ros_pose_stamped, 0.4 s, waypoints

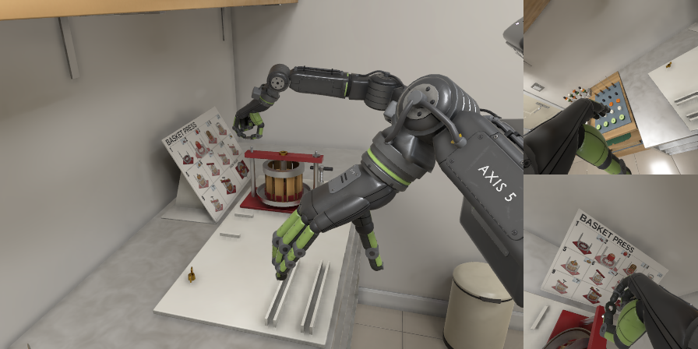R 613 -534 228, 0 1 -100, 91 -41 0, 9, tips 18 30 107, 18 62 108, 6 46 63, -10 43 56, -22 42 51. L 404 246 318, 0 -1 -100, -100 -1 0, 96, tips 15 12 123, 21 -106 124, 4 -106 125, -13 -107 122, -28 -104 102. Base. Camera 436 693 626, 10 -92 -39, -99 -10 -4
right_pose: {position: {x: 0.6128, y: -0.5337, z: 0.2277}, orientation: {x: -0.839, y: -0.544, z: -0.002, w: 0.003}}
right_gripper: {position: 0.0093}
right_thumb: {thumb_x: 0.0180, thumb_y: 0.0297, thumb_z: 0.1069}
right_index: {index_x: 0.0177, index_y: 0.0624, index_z: 0.1080}
right_middle: {middle_x: 0.0062, middle_y: 0.0455, middle_z: 0.0633}
right_ring: {ring_x: -0.0098, ring_y: 0.0426, ring_z: 0.0558}
right_little: {little_x: -0.0216, little_y: 0.0418, little_z: 0.0510}
left_pose: {position: {x: 0.4044, y: 0.2465, z: 0.3182}, orientation: {x: 0.710, y: -0.704, z: 0.001, w: 0.004}}
left_gripper: {position: 0.0960}
left_thumb: {thumb_x: 0.0151, thumb_y: 0.0120, thumb_z: 0.1231}
left_index: {index_x: 0.0211, index_y: -0.1056, index_z: 0.1242}
left_middle: {middle_x: 0.0040, middle_y: -0.1062, middle_z: 0.1253}
left_ring: {ring_x: -0.0125, ring_y: -0.1069, ring_z: 0.1215}
left_little: {little_x: -0.0281, little_y: -0.1044, little_z: 0.1022}
base: {forward: 0.0000, left: 0.0000, turn_left: 0.000}

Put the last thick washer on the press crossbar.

right_pose: {position: {x: 0.6080, y: -0.5500, z: 0.2097}, orientation: {x: -0.851, y: -0.526, z: -0.002, w: 0.003}}
right_gripper: {position: 0.0000}
right_thumb: {thumb_x: 0.0184, thumb_y: 0.0377, thumb_z: 0.1026}
right_index: {index_x: 0.0192, index_y: 0.0528, index_z: 0.1035}
right_middle: {middle_x: 0.0062, middle_y: 0.0455, middle_z: 0.0632}
right_ring: {ring_x: -0.0099, ring_y: 0.0428, ring_z: 0.0554}
right_little: {little_x: -0.0212, little_y: 0.0418, little_z: 0.0511}
left_pose: {position: {x: 0.4046, y: 0.2465, z: 0.3180}, orientation: {x: 0.710, y: -0.704, z: 0.001, w: 0.004}}
